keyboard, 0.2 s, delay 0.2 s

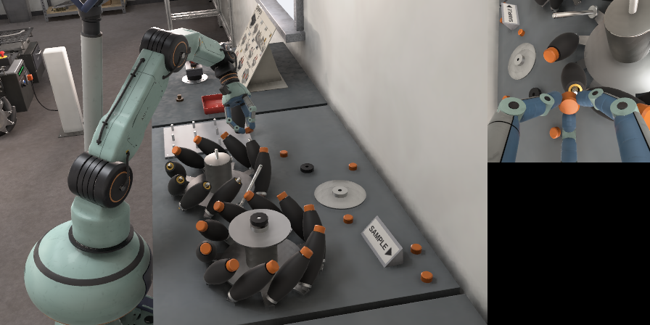R -40 754 1497, 31 72 -63, -61 65 45, 20, tips 0 -18 146, 16 9 146, -15 9 146. Base. Camera 895, -4 51 86, 100 7 0

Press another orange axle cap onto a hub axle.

> x15
